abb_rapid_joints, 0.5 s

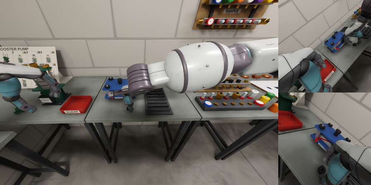R joints 141 33 -104 127 58 -71 85, 640 45 854, 0 0 -100, 95 30 0, 41, tips 22 27 153, 34 89 154, 9 87 154. L joints 129 92 -69 137 89 -73 31, 533 346 998, 1 -1 -100, -95 30 -1, 60, tips 21 -18 153, 30 -98 154, 5 -98 154. Torso joints 267. Base. Head -1 37. Camera 268 -2 1229, 79 -2 -61, -2 -100 0
T_ROB_R: MoveAbsJ [140.5,33.1,-104.3,126.6,57.6,-70.6,84.8], vmax, fine, tool0;
T_ROB_R: g_MoveTo 40.8;
T_ROB_R: Set_thumb [21.6,26.9,153.0];
T_ROB_R: Set_index [33.6,89.0,154.2];
T_ROB_R: Set_middle [9.1,87.1,154.2];
T_ROB_L: MoveAbsJ [129.2,92.0,-69.0,137.3,89.0,-73.1,30.7], vmax, fine, tool0;
T_ROB_L: g_MoveTo 60.1;
T_ROB_L: Set_thumb [21.4,-17.6,152.9];
T_ROB_L: Set_index [29.8,-98.1,154.2];
T_ROB_L: Set_middle [5.4,-98.1,154.1];
Set_torso [267.5];
Set_base [0.0,0.0,0.0];
Set_head [-1.4,37.4];

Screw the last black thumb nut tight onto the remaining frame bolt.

T_ROB_R: MoveAbsJ [139.7,32.7,-104.7,126.1,57.5,-71.1,85.3], vmax, fine, tool0;
T_ROB_R: g_MoveTo 26.8;
T_ROB_R: Set_thumb [21.7,33.1,153.0];
T_ROB_R: Set_index [33.6,81.4,154.2];
T_ROB_R: Set_middle [9.0,77.3,154.3];
T_ROB_L: g_MoveTo 60.5;
T_ROB_L: Set_thumb [21.5,-17.4,152.9];
T_ROB_L: Set_index [29.7,-98.9,154.1];
T_ROB_L: Set_middle [5.4,-98.2,154.0];
Set_base [0.0,0.1,0.0];
Set_head [-1.5,37.4];
